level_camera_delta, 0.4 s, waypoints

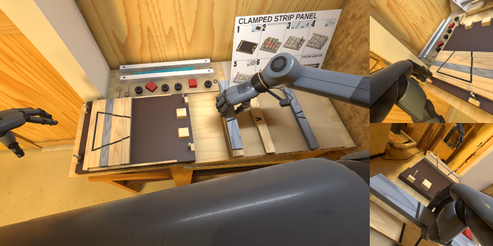R 168 563 332, -5 100 -2, -99 -5 -10, 33, tips 17 22 123, 26 72 125, 6 72 125, -15 71 121. L -442 485 201, 0 100 1, -44 1 -90, 96, tips 17 13 122, 29 -106 123, 6 -107 125, -18 -107 121. Base. Head -12 63. Camera 673, 0 89 45, 100 0 0

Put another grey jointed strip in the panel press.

R354499487500500500486t501515496i499492498m500496499r500497499 L500500500 B500500500 E499499
